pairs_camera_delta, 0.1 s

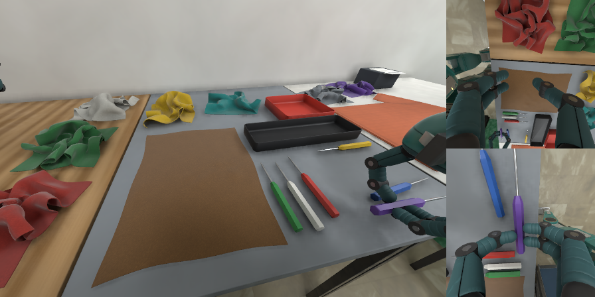R 253 89 236, 0 80 61, 20 59 -78, 9, tips 0 -15 129, 12 12 130, -12 12 130. L -222 -52 129, 0 80 61, -21 -59 78, 39, tips 0 29 145, 12 -28 146, -12 -28 146. Base. Head -12 38. Camera 248, 0 -79 -61

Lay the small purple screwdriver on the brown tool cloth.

R: position x=-23 y=-8 z=+2 grip=-9 thumb thumb_x=+0 thumb_y=+2 thumb_z=-1 index index_x=+0 index_y=-2 index_z=-1 middle middle_x=+0 middle_y=-2 middle_z=-1 | L: position x=+0 y=+0 z=+0 grip=+1 thumb thumb_x=+0 thumb_y=+0 thumb_z=+0 index index_x=+0 index_y=+0 index_z=+0 middle middle_x=+0 middle_y=+0 middle_z=+0 | base forward=+0 left=+0 turn_left=+0.0
